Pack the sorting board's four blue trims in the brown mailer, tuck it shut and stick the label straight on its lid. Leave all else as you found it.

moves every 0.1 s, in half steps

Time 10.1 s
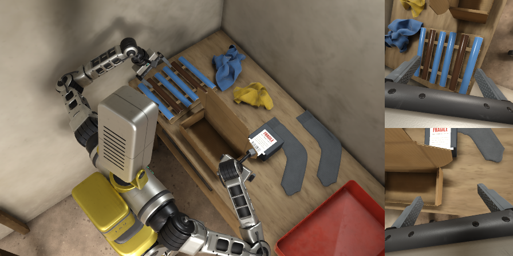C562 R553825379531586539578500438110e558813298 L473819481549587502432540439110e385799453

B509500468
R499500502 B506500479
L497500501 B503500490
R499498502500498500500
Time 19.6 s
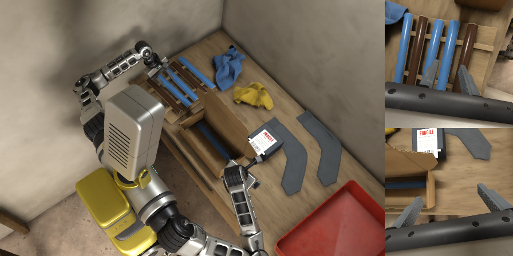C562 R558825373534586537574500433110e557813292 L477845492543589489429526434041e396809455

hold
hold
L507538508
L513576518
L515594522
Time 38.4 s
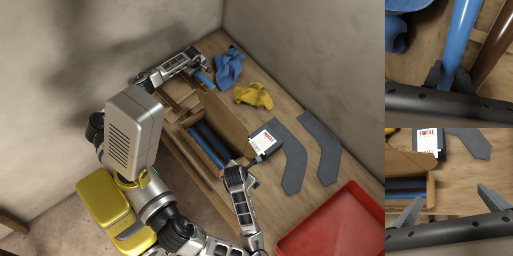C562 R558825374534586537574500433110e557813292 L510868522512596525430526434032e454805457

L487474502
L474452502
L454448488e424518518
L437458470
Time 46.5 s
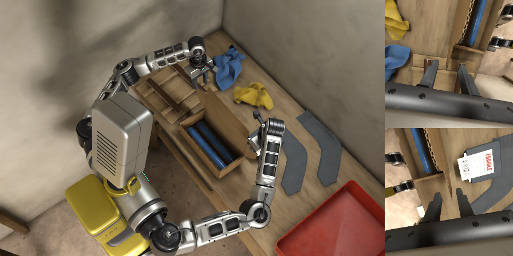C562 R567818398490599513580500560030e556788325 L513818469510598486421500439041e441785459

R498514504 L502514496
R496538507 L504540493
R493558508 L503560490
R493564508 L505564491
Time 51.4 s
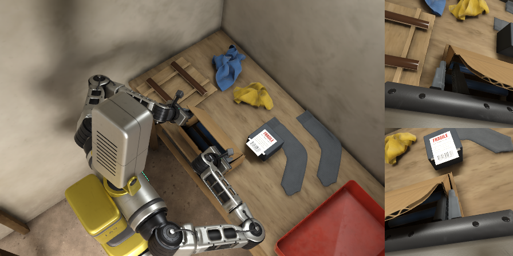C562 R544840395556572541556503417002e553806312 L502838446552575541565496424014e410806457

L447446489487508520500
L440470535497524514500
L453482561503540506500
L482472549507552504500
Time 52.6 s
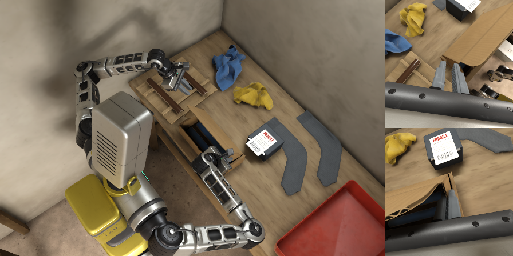C562 R545840395556572541556503417002e553806312 L503810455556582487460513409014e402788460

L551488423510554503500
L554498409508550502500e588504505
L554502404507544504500e589502501
L554504404505542503500
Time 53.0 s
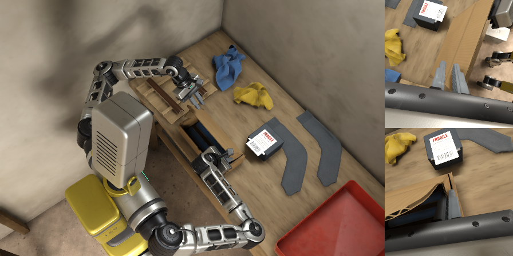C562 R545840395556572541556503417002e553806312 L514810436546585474431516430014e420790462

L550508404504534500500
L544512403503520499500
L531512423502508501500
L514506462
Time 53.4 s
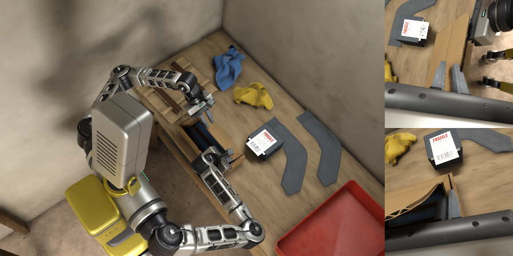C562 R545840395556572541556503417002e553806312 L523812418542586469421517440014e436792459

L504502493
hold
hold
hold
R500502500502500501523 L500500500500500500486
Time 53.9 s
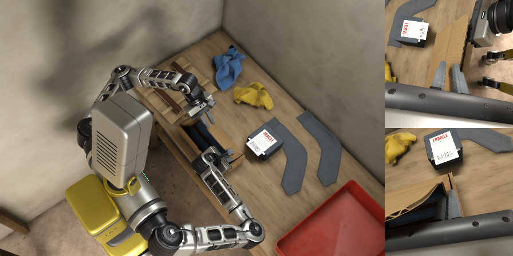C562 R545840395556572541556503417003e553806312 L523812418542585469422517440012e437792459

hold
R500500500500500500500
hold
R496494498499500502500
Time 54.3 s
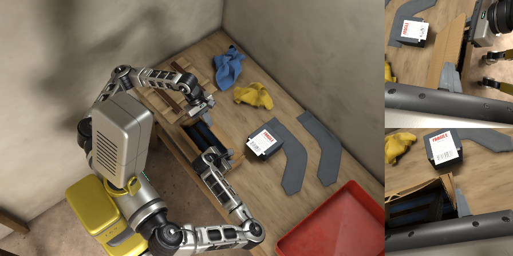C562 R544840395556572541556504417025e553806312 L523812418542585469422517440000e437792459

R475468484492500511500e514460512
R460444465484500521500e525426513
R493454442487500516500e524436468
R538482430495500509500e517466414
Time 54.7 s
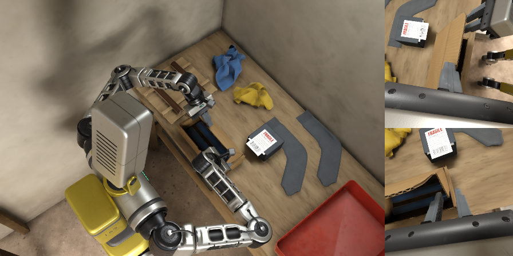C562 R542832386548580535556503417025e557796311 L523812418542585469422517440000e437792459

R568498446496498511500e511480401
R578500479494496519500e505478428 L497504496
R576498519492494527500 L479518484
R569496545492492532500 L459536471
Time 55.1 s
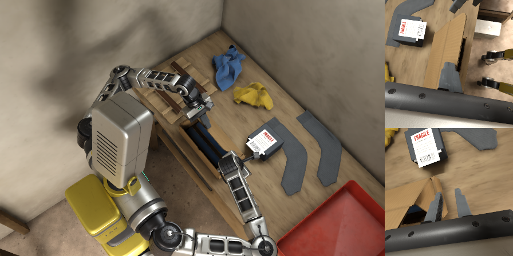C562 R558832385533589533558508419025e559791297 L520814416542585470422517440000e436792459

R561496559493492533500 L453548465
R553498565492492532500 L455554466
R529506577493492530500 L459558471
R501514590493492526500 L463562473
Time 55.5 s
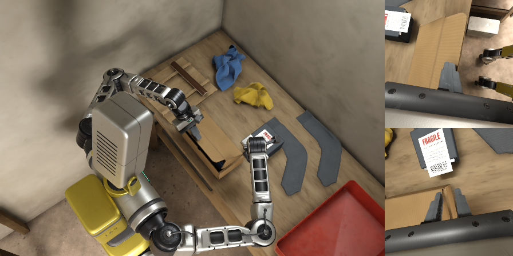C562 R566832397512595529560516422025e559790310 L512824409542585470422517440000e428798459

R474520593494494519500 L467566477
R455524591496496516500 L472568480
R447526589496498511500 L477572483
R446528587496498511500 L482574488
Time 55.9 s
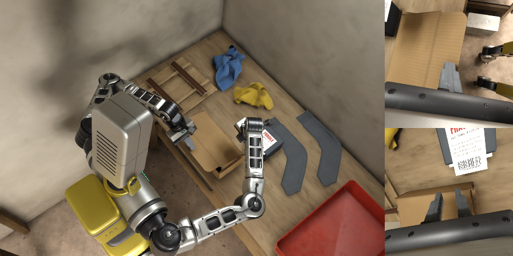C562 R558837417498597525560521423025e552791331 L506839405542585470422517440000e421804458

R448528588498496512500 L487574491
R451536581498496512500 L491566495499500502500
R460558560498498508500 L500512500492500510500
R474582536498500504500 L508452507488500518500
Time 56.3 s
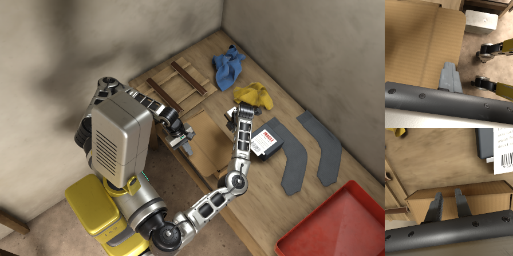C562 R547848434488597522560525424025e540792350 L504848404539586466421512439000e419808456

R486598513 L518418512484500521500
R493596501 L521418516483500523500
R497562496 L526422519483500523500
L524428515483500523500
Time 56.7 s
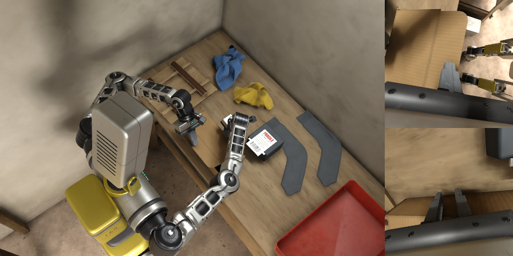C562 R545863435488597522560525424025e533800353 L509831407524586455421491439000e429801458

L496444495483500523500
L466464475484500521500
L470482477491500513500
L487494491
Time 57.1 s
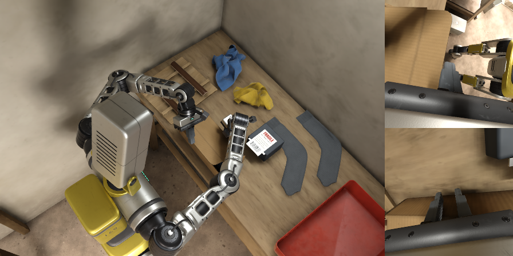C562 R545863435488597522560525424025e533800353 L505824404514584448423476441000e433799458

hold
hold
R493500496500496500540 L494528490492498511500
R487500491499494502540 L489550483484494521500
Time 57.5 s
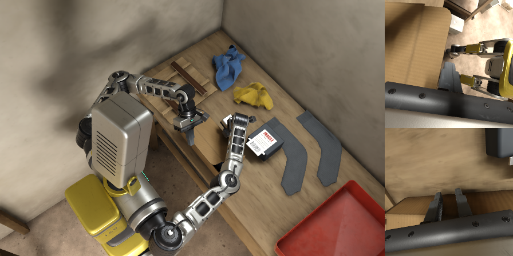C562 R544863434488597522561525425042e534800353 L504828403510582444425469441000e433800458

R487502491499496502540 L497544489486496517500
R492500493500500500540 L506526501495498504500
R496500498500500500540 L505534503508500490500
R496500500500500500515 L500552500515500481500
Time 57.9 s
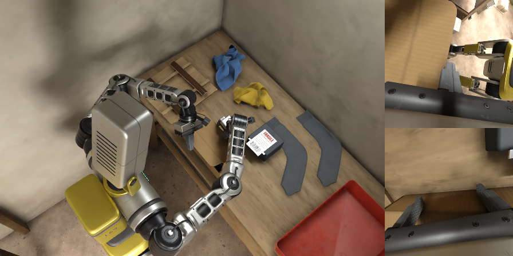C562 R544863433488597522562525425109e535800351 L503835401510582443426468441000e432804456

L503552506518498480500
L511540513518498480500
L518534517516496479500
L519532519516496479500
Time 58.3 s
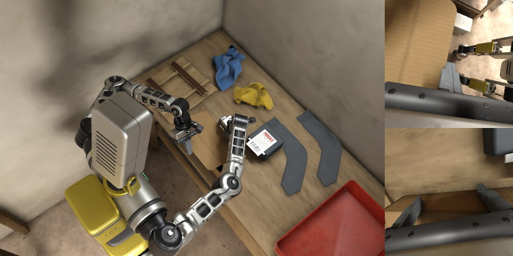C562 R545863433489597522561524425110e535800351 L503843400520585451422484439000e427806456

L522526521518496480500
L527522526518496480500
L525520525518496480500
L521518520515498481500
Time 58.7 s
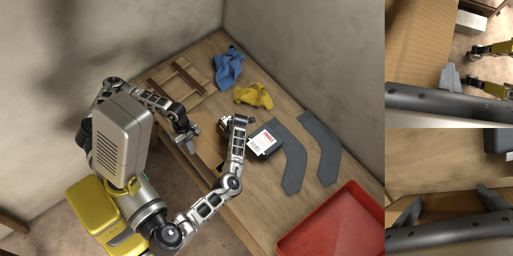C562 R544863433488597522561524425110e536800351 L506847404532587462422501438000e424807456

L518514517513498480500
L521512516513498480500
L520510518514498483500
L520510518514498483500
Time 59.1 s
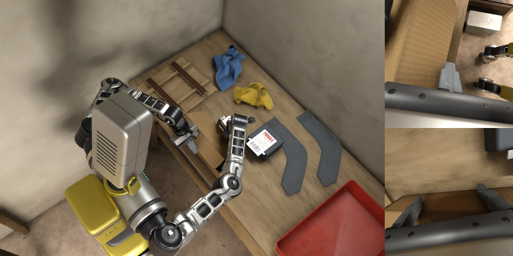C562 R544863433488597522561525425110e536800351 L509850406542586470423517439000e422809456

L525510521517498477500
L528508524519498474500
L528504524518500476500
L522498519515500481500
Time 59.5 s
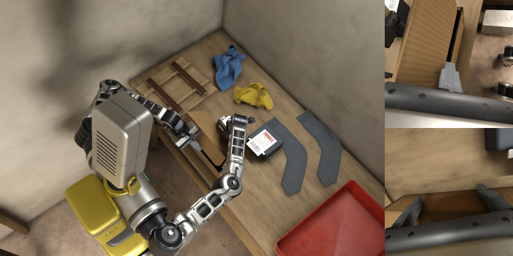C562 R544863433488597522561525425110e536801351 L514852410556581481427536442000e420810455

L487478491507500492500e488492505
L450456461499498502500e483482511
R496502500 L441430454494500506500
L456416464492500510500
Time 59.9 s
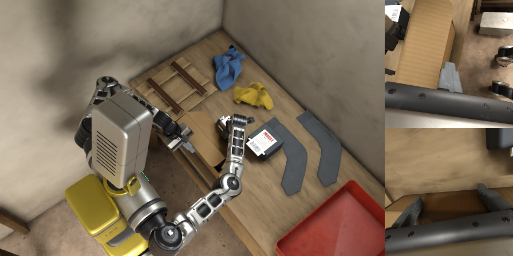C562 R543863433488597522561525425110e536801350 L505841403555581480427535441000e418807456

L489414492493500508500
L523422517493500508500
L554442543494500506500
L569462554495500504500
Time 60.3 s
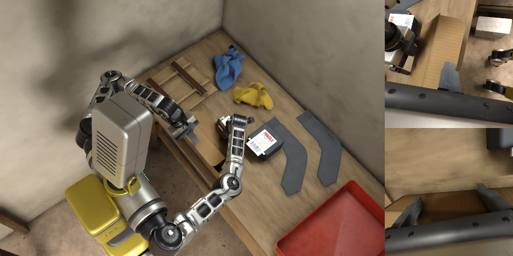C562 R543863433488597522561525425110e536801351 L512827408551583477426528439000e424801459

L546482537
L516494513
hold
L500500500
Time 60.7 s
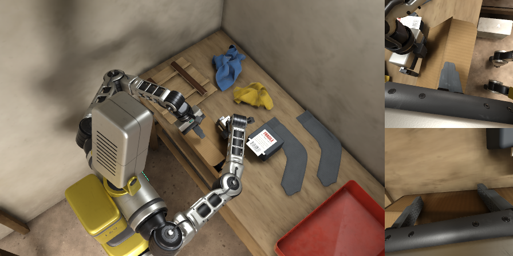C562 R543863433488597522561525425110e536801351 L516825412550583476425528439000e428799459

L500504500500500500540
L504520502500500500540
L504538505500500500540
L506544506500500500512
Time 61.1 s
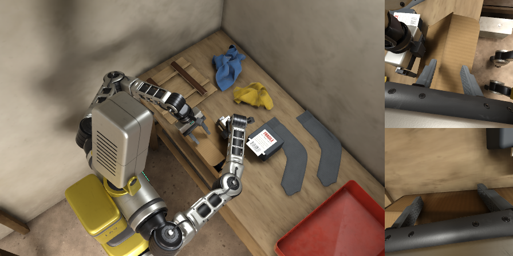C562 R543863433488597522561525425110e536801351 L516830412550583476425527439051e427801458

L508542507
L511534508499500502500
L515528510498500504500
L519522515498500504500
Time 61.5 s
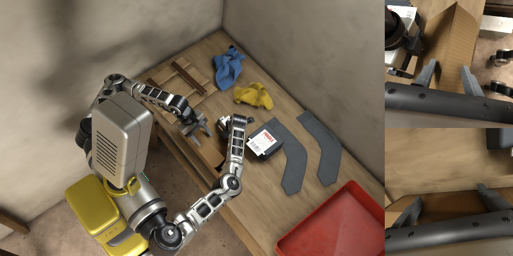C562 R543863433488597522561525425110e536801351 L519837414548584474425525439052e427804457

L521520516498500504500
L522516519
L520514518
L509522509510498490500
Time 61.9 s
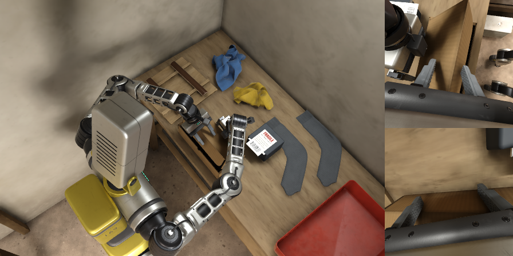C562 R543863433488597522561525425110e535801351 L522840416547584473424523439052e430805456

L496534500520498477500
L489540494524500468500
L491536495523500470500
L496522498515500481500
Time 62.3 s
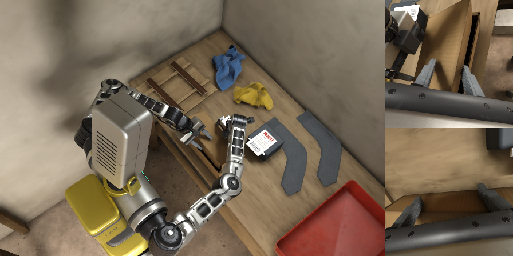C562 R543863433488597522561525425110e536801351 L520848415563577486431546445052e422810455

hold
hold
hold
R498502499500498500460 L503500504503498499527
R498502499500498500460
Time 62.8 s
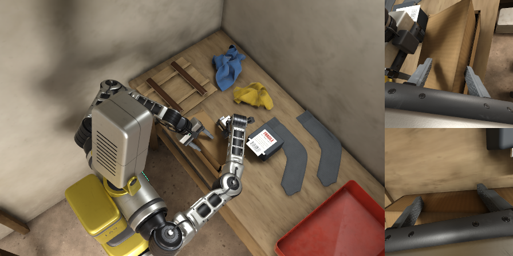C562 R543863433488597522562525425093e536801351 L520848415564576488432548445078e421811455

R498502499500500500460 L502500501501500498500
R501500498500500500461
hold
hold
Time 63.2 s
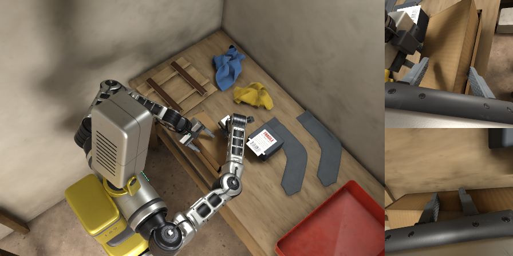C562 R542862433487597522562525426039e536801351 L520848415564576487432549445079e421811454

R507486499 L494500494494500506500
R513446505 L483502486487500516500
R516414504504504502500 L477510483484500521500
R516408495506512506500 L481526485485500519500
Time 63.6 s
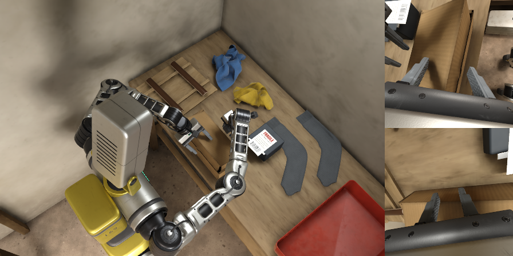C562 R545850433487596524560527424039e538796350 L517849413556580480427536442079e421810455

R519428481509524512500 L488540489489500517500
R527456471515536518500 L492548493490500515500
R534476464518544521500 L496538495492500511500
R537482461520546522500 L499520497
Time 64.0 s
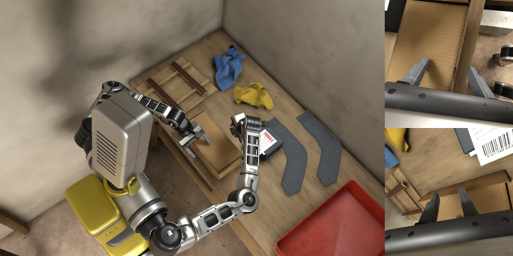C562 R551841427484591539533542415039e548796337 L516856412550583475425527439079e422812454

R536482463520546522500 L498486499
R536482463520546522500 L498444499
R537482461520546522500 L505406507493498501500e507460520
R537488457520546522500 L508400518481492501500
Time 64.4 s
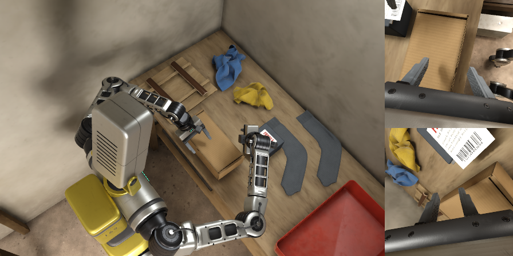C562 R559837419486581557496557418039e554801319 L516843412549583473426523437079e423808456

R539498453520546522500 L510408528472490501500
R539508449518546521500 L511418534468488501500
R541514445518546521500 L513422534465488501500
R541518442520546522500 L515422535465488501500
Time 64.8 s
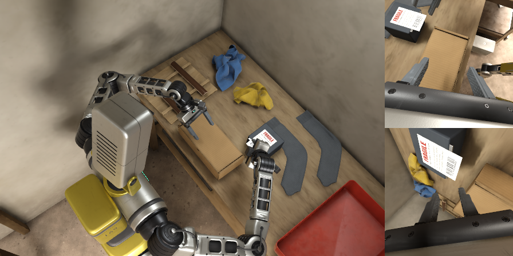C562 R567838409494572569464563431039e554807301 L518827419551576460431509428079e422802458

R542528452519542519500 L511440526473490499500
R542544468515534515500 L504470514487494500500
R534542484509522509500
R519524494
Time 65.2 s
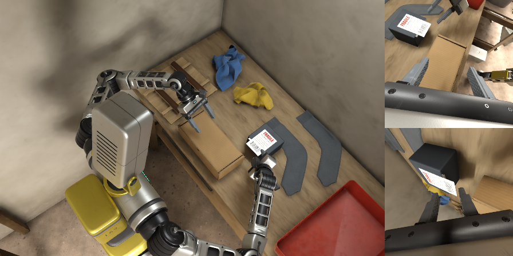C562 R576846402506564577441564451039e551812291 L519819422553570453434500425079e421800459

L501502498
hold
R498500499500500500500
hold
R500500500
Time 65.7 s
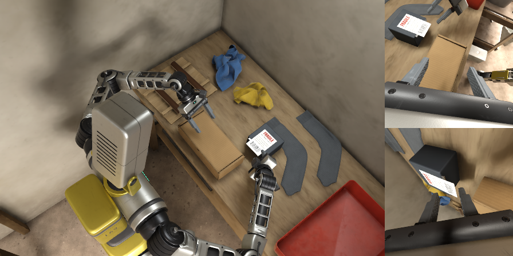C562 R576847402506563577441564451039e550812290 L519820422553571453434500425079e421800459

R500508512
R501524532
R499534543
R501528544
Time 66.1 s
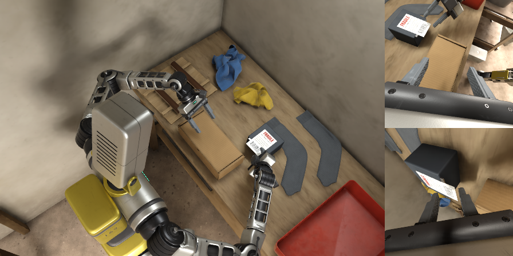C562 R576850406505564577441564451039e550815296 L519820422553571453434500425079e421800459

R502510533
R504486518
R504476505
hold
